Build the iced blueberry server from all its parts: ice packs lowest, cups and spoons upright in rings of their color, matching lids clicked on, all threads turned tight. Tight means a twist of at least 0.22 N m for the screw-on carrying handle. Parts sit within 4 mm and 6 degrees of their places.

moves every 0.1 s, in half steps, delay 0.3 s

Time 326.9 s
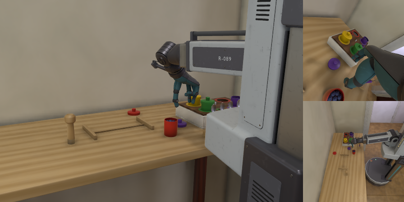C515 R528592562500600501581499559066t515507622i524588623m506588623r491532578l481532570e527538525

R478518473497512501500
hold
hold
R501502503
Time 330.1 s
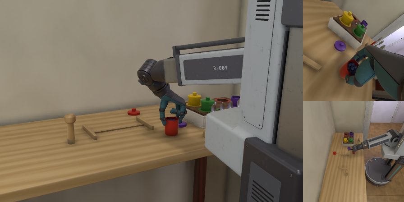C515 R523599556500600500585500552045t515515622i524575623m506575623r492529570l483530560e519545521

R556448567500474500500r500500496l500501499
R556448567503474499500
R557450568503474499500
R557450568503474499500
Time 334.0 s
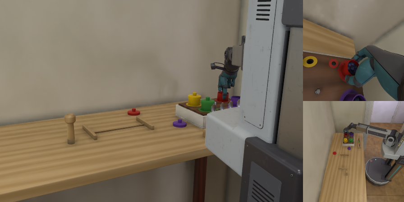C515 R584597631500600500502500600046t515514622i524575623m506576623r492529564l483531556e588543578

Rt500499500i500501500m500501500r501500500l501500500
Rt500495500i500505500m500505500r500500501l501500501
R502500501t500492500i500510500m500510500r500500503l500501504
Rt500495500m500508500r500499506l500500506
Rt500499500r499501509l500500510
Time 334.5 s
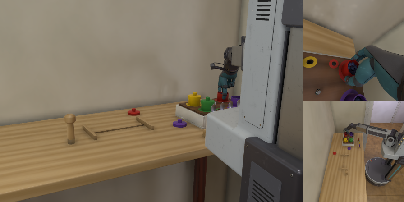C515 R584597631500600500503500600051t515512622i524578623m506578623r492529565l483531556e588543578

R499496502t500503500l500500506
R499474502r499502505l500500506
R496454500500498500500t500503500i500501500m500498500r500502504l500501506
R471456497500496500500t500506500i500497500m500495500
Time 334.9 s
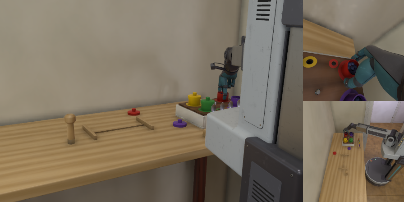C515 R584596631500600500503500600064t515507622i524587623m506586623r492529573l483531565e588543578

R441466493500492500500t500508500i500493500m500491500r500501502
R417482491500488500500t500511500i500490500m500489500l500501502
R404494490500486500500i500491500m500489500
R398500491500484500500i500492500m500494500
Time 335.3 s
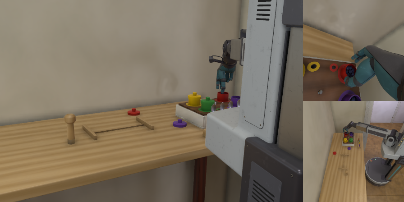C515 R576587630500600500498500600051t515514622i524582623m506580623r491532578l482532570e583536577

R397500490499484502500t500504500i500493500m500496500
R398502489499484502500t500504500i500495500
R399506490499484502500t500496499i499495499m500497499
R399514490499484502500t500504498i499494499m500495498r500499497l501500498
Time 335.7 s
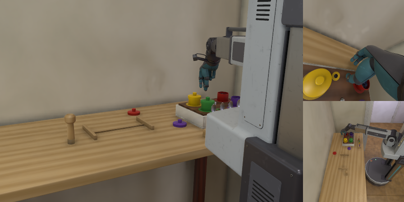C515 R553587627500600500487500599035t515522622i524572623m506571623r491532579l482532570e568535576

R399520490500486500500t500502500i500499500m500500499r500500499l500500501
R401526491500486500500t500504500i500502500m500501500
R404528490499484502500
R404528490501484503500m500501501
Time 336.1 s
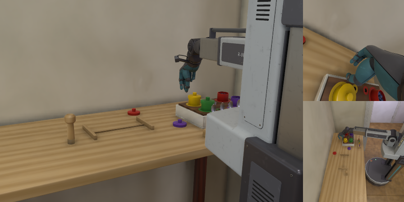C515 R533589625501600500477500597029t515524621i523567623m506567622r491531577l482532569e551537575

R404528490501486503500
R402526489499486502500
R402526489500486500500
R402526489500486500500
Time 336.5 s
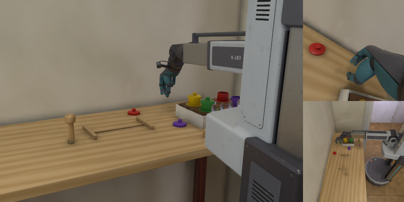C515 R512596622500600500466500594030t515525622i523570623m506570623r491532578l482532571e535543575

R406526491499484502500
R419526492501486503500
R439526494501490503500
R467516497
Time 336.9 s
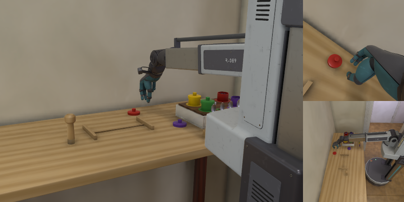C515 R487602619500600500454500589030t515525622i523570623m506570623r491532578l482532571e518547575

hold
hold
hold
hold
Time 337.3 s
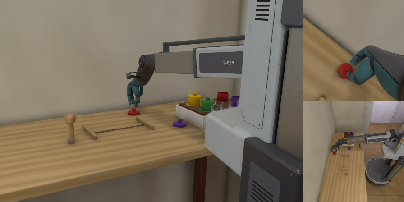C515 R481605618500600500451500587030t515525622i523570623m506570623r491532578l482532571e511551575

hold
hold
R503498502
hold
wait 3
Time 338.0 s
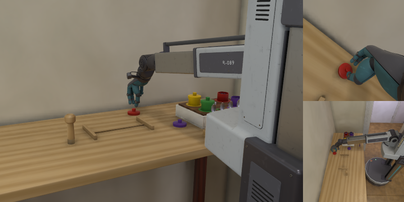C515 R481605618500600500451500587030t515525622i523570623m506570623r491532578l482532571e512551575

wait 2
R503514499
R501528498t500501500m500498500
R501532498t500505500i500497500m500495500
R502528501m500495500
R502516501m500495500
Rt500504500i500497500m500495500
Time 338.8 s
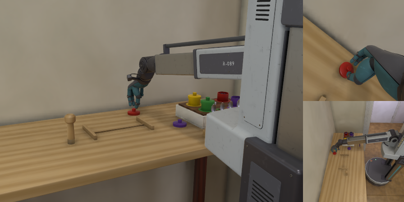C515 R481610618500600500451500587028t515526622i523570623m506568623r491532578l482532571e512555575

Ri500497500m500495500
Rt500504500i500497500m500497500
Rt500504500i500497500m500500499
Rt499504500i500497500
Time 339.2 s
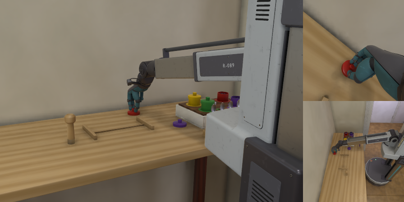C515 R481612618500600500451500587019t515530622i523567623m506563623r491532578l482532571e512557575

Rt499504500i500497500m500501500
Rt499504500i500496500
Rt500504500
Rt500502500i500501500
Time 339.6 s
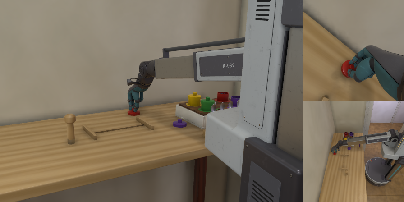C515 R481612618500600500451500587014t515534622i523563623m506563623r491532578l482532571e512557575

Rt501504498i500498500m500497499r500499499l501500499
Rt501508497i499496499m500495498r500499496l501500497
R502498501t501507497l502499496
R502476501i499495499m500495498r500499496l502499496
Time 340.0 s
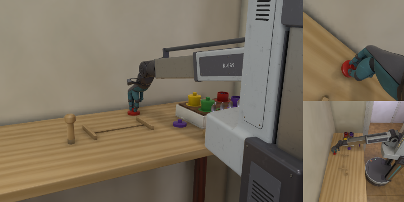C515 R481612618500600500451500587012t515536623i524563623m506563623r491532578l482532571e512556575

R502456501r500499496l502499496
R502466501t500507498r500499496l501499496
Rr500499496l501500497
Ri500497500r500499496l501500497
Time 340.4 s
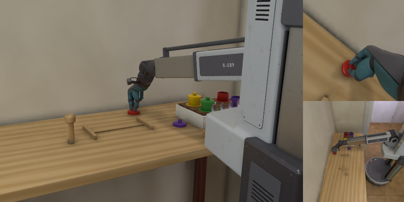C515 R481608618500600500451500587010t515536622i523562623m506562623r492531575l483531566e512552575

hold
Rt501508497r500499496l500500498 B499500500
B493496500
Rr500500496l500501499 B481489500
